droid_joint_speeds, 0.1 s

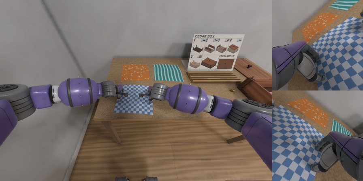R joints 80 36 -82 101 23 -72 78, 534 -97 15, 1 0 -100, 100 -7 1, 48, tips 15 15 124, 21 78 126, 4 78 125, -13 79 122. L joints 93 38 -98 99 31 -58 78, 548 108 15, 1 0 -100, -100 7 -1, 48, tips 15 -15 124, 21 -78 125, 4 -77 125, -12 -79 122. Torso joints 442. Base. Head 0 49. Camera 159 0 524, 66 0 -75, 0 -100 0

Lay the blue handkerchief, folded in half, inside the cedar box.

[0.00, 0.00, 0.00, 0.00, 0.00, 0.00, 0.00, 0.68, 0.000, 0.020, 0.000, 0.000, -0.030, 0.000, 0.000, -0.020, 0.000, 0.000, -0.030, 0.000, 0.00, 0.00, 0.00, 0.00, 0.00, 0.00, 0.00, 0.59, 0.000, -0.019, -0.010, 0.000, 0.030, -0.010, 0.000, 0.031, -0.008, 0.000, 0.020, 0.000, 0.000, 0.000, 0.000, 0.00, 0.00, 0.00]
